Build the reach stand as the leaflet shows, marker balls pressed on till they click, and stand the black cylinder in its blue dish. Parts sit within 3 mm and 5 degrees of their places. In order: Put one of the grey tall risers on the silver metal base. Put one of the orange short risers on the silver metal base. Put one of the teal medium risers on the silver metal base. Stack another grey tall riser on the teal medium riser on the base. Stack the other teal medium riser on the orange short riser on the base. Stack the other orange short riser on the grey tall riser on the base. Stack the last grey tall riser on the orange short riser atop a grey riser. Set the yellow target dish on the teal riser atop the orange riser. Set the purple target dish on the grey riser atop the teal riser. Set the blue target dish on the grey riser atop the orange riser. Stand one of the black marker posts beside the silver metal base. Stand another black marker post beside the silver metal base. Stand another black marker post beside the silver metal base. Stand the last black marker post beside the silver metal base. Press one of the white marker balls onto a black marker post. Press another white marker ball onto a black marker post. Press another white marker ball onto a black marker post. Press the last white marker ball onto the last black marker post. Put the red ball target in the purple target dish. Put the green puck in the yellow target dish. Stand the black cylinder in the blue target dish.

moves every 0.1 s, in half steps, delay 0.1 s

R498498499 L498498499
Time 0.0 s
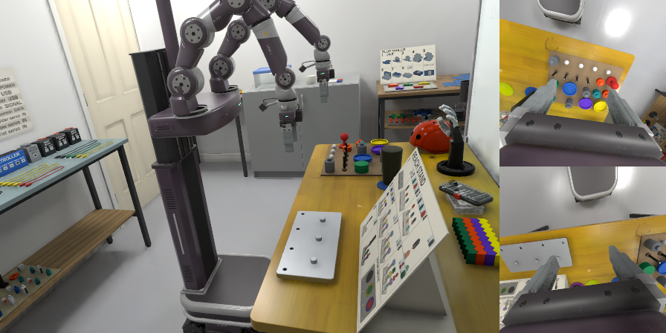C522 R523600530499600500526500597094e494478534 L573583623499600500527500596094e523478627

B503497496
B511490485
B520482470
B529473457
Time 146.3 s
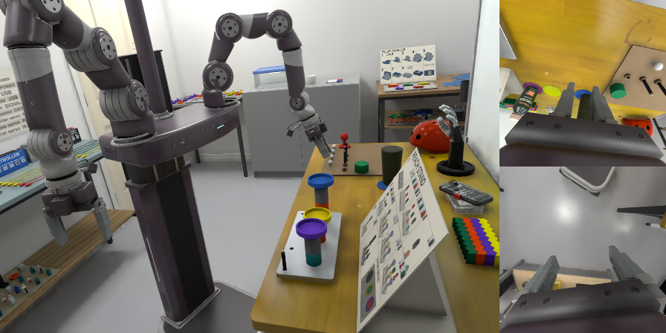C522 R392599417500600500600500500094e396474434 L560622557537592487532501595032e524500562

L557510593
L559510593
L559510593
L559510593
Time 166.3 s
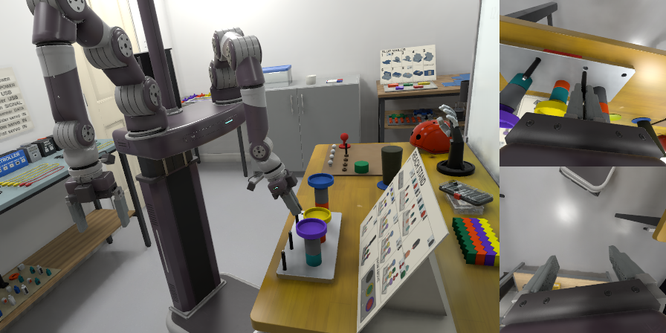C522 R398599429500600500600500500094e402474447 L519638483537592488532499595009e494516502

hold
hold
L501498504
hold
hold
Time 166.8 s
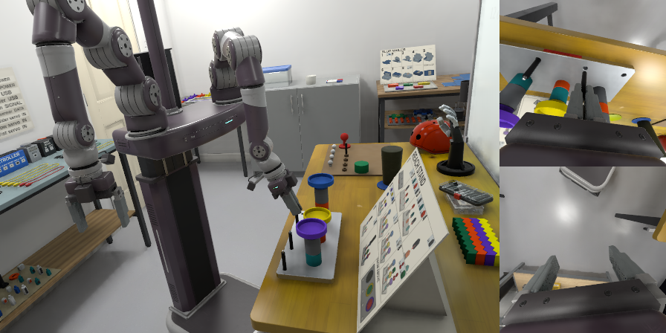C522 R398600429500600500600500500094e402474447 L519637483537592488532499595009e494516502

hold
L501512504
L501522504
L501522502
L501518502
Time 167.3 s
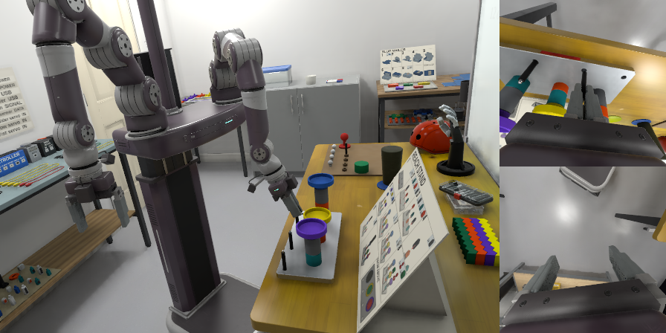C522 R398600429500600500600500500094e402474447 L519640484537592488532499595009e494518501

L499516502
L501516504
L501510504
hold
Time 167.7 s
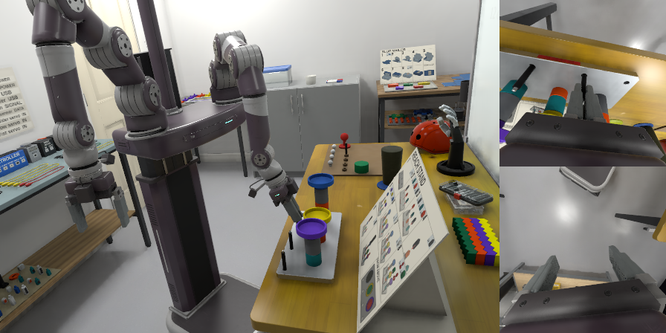C522 R398600429500600500600500500094e402474447 L519644483537592488532499595009e494522501

hold
L501502504500500500523
hold
hold
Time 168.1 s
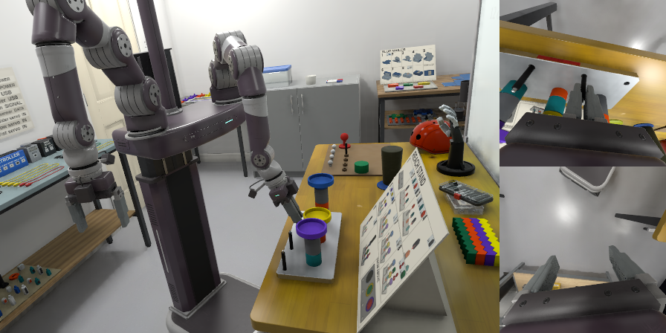C522 R398600429500600500600500500094e402474447 L519644484537592488532500595026e494522501

L499498502
hold
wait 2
L499476504
L495448503
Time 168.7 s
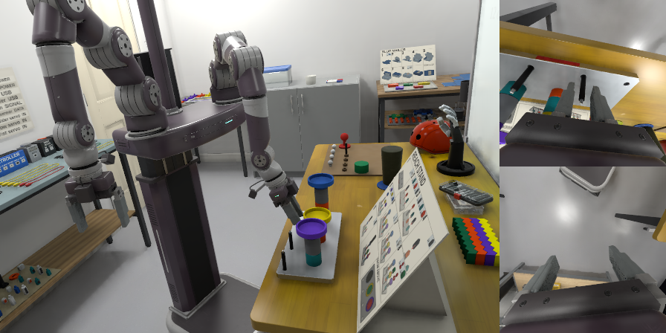C522 R398600429500600500600500500094e402474447 L519645484537592488532499595032e494523501

L493422504
L492402506
L490394512
L496400522
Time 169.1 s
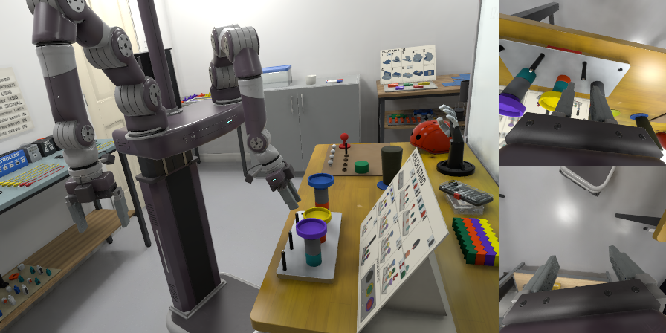C522 R398600429500600500600500500094e402474447 L518628484537592487532500595032e493507504

L515434552
L533472584
L548496598
L553508602
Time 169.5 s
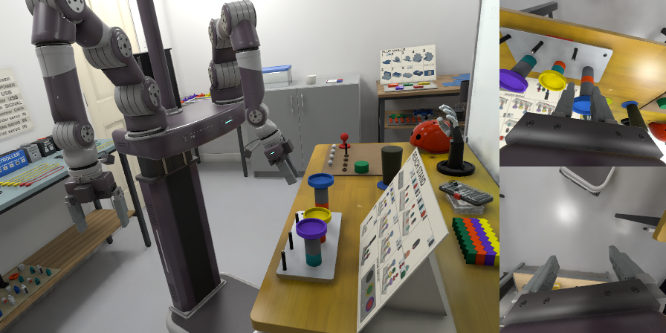C522 R398600429500600500600500500094e402474447 L521614494537592487532500595032e495492514

L553510600
L554510598
L554510598
L556508598
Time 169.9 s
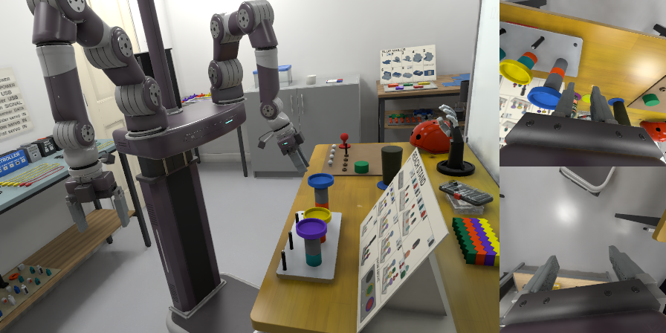C522 R398599429500600500600500500094e402474447 L532616516537592487532500595032e507493528

L558508599
L555510600
L555510600
L555510600
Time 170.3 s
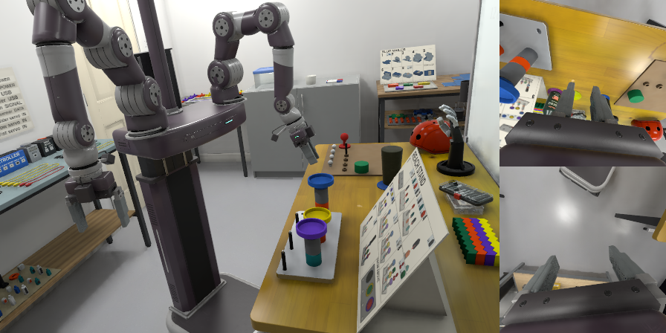C522 R398599429500600500600500500094e402474447 L545618536536592487532501595032e521495546

L556510598
L556510598
L556508598
L556508598
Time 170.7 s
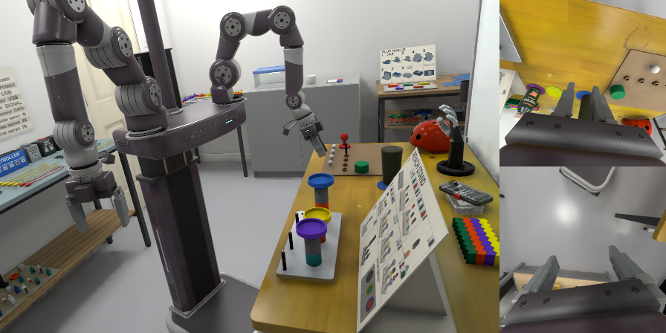C522 R398599430500600500600500500094e402474447 L557620557536592486532501595032e529498566

L556508598
L554508598
L554508598
L556508598
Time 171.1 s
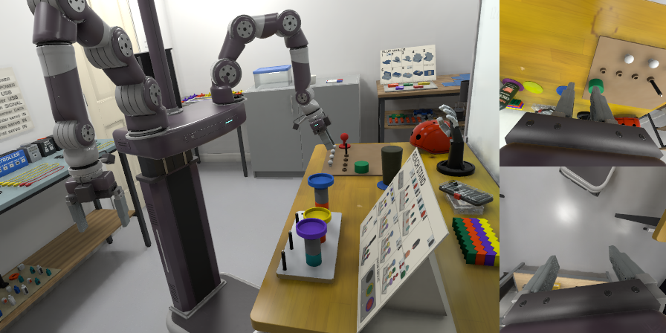C522 R398599430500600500600500500094e402474447 L569622578537592486532501595032e534501584

L558508599
L558508599
L556508596
L554508596502500499500
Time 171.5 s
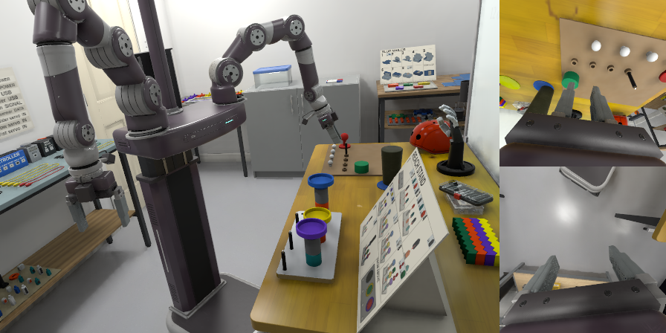C522 R398599430500600500600500500094e402474447 L581625599536592486532501595032e540505599

L554508596
L552506589
L540510571502498499500
L527514551
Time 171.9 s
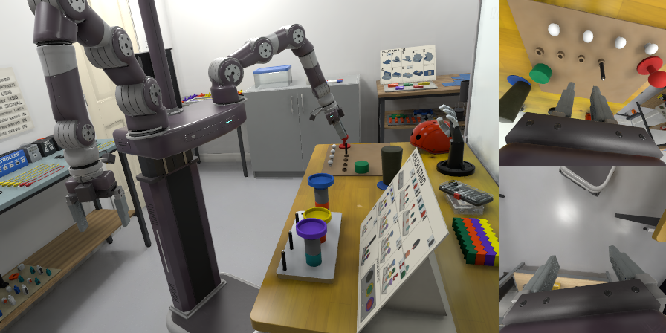C522 R398599430500600500600500500094e402474447 L593627619536592486533501594032e541514609

L516514531
L508510515
hold
hold
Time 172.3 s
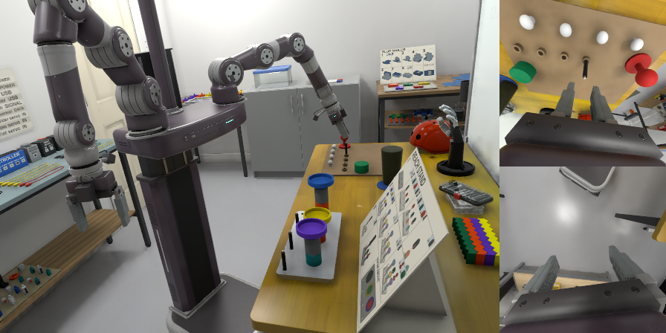C522 R398599430500600500600500500094e402474447 L597630627537592487532500595032e541521613

hold
hold
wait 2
L499498498
hold
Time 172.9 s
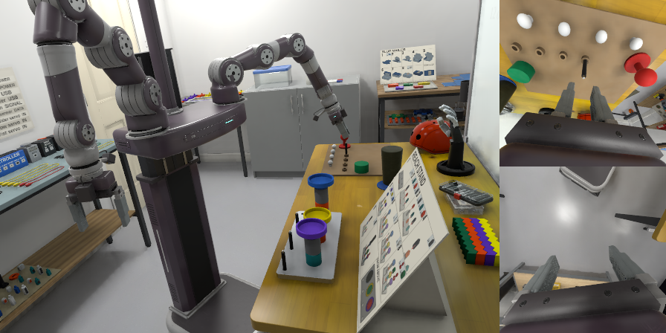C522 R398599430500600500600500500094e402474447 L597630627537592488532500595032e541521613

hold
hold
L498518499
L499538498
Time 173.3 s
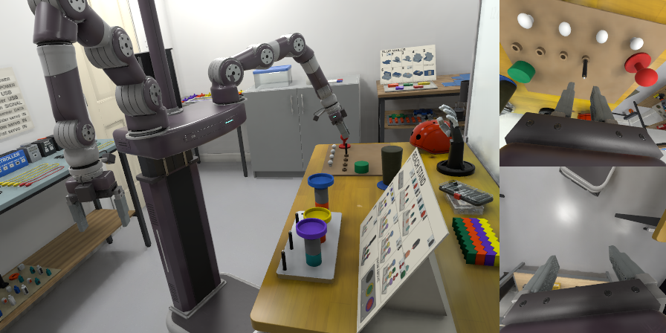C522 R398599430500600500600500500094e402474447 L597631627537592488532500595032e541521612

L501546498
L500548500
L498538499
L498524499
